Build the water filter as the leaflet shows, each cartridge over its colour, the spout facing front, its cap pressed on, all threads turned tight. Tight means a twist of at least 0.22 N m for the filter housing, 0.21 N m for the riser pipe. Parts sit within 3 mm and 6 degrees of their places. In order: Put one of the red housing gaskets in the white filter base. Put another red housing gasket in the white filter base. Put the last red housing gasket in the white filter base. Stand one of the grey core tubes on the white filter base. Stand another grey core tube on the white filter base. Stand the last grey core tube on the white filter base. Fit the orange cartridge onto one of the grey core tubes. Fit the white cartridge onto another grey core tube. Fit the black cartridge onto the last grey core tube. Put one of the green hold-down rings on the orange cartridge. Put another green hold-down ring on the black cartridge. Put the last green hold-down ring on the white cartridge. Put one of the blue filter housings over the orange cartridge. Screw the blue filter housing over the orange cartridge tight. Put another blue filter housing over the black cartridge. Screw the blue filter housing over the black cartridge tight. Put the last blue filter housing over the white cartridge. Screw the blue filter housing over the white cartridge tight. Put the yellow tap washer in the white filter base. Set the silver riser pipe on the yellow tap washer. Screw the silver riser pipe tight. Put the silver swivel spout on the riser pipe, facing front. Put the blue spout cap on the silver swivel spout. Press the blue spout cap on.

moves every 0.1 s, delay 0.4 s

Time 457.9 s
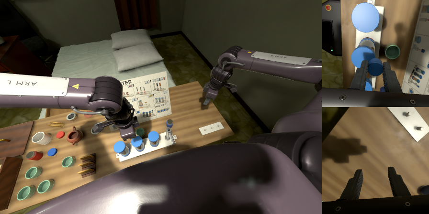C557 R571643355500600500461500408044e614548301 L474629299500600500468500595025e411531283

L547495507e547497509
L539499505e538505507
L528501503e529505504
L514501501
hold
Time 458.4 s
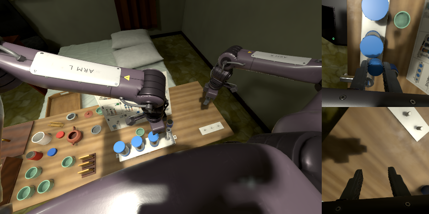C557 R571643355500600500461500408044e614548301 L501626303500600500468500595025e436528291

hold
hold
hold
hold
hold
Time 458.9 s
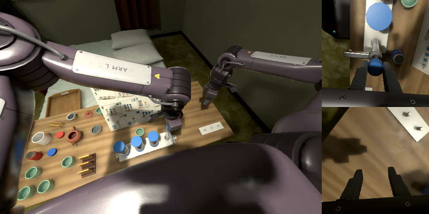C557 R570643355500600500461500408044e614548301 L511626305500600500468500595025e443529292

hold
hold
L499504498
L500509498
L500510499
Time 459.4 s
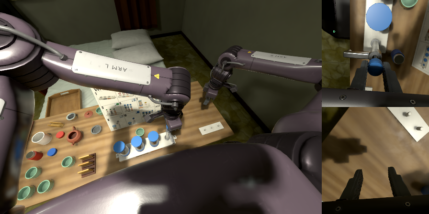C557 R570643355500600500461500408044e614548301 L511626305500600500468500595025e443529292

L499508499
L499507498
L499507498
L499508499
L500507499
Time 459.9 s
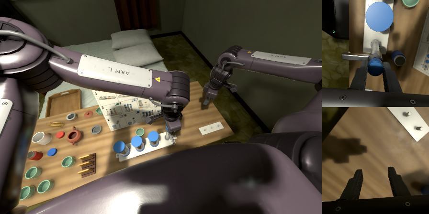C557 R570643355500600500462500408044e614548301 L511630305500600500468500595025e444531293

L500504499
hold
hold
L499501498500500500512
L499498498
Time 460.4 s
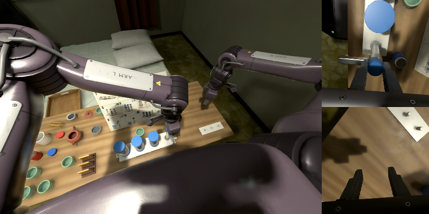C557 R571643355500600500461500408044e614548302 L511634305500600500468500595025e445533294

L499490498
L499482499
L499486498
hold
hold
L499500499500500500475
